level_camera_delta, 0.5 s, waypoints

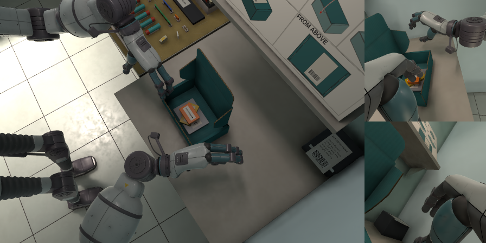R 82 811 171, 86 51 1, 51 -86 1, 55, tips 21 21 153, 30 95 154, 6 96 155. L -174 820 427, -16 95 -26, -82 2 57, 119, tips 22 22 147, 30 -137 149, 5 -138 150. Base. Camera 934, -6 94 33, 100 6 0

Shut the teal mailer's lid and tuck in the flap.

R467462554499491506501t500500500i500500500m500499500 L518523559445436507500t500510494i500491493m500491493 B500500500
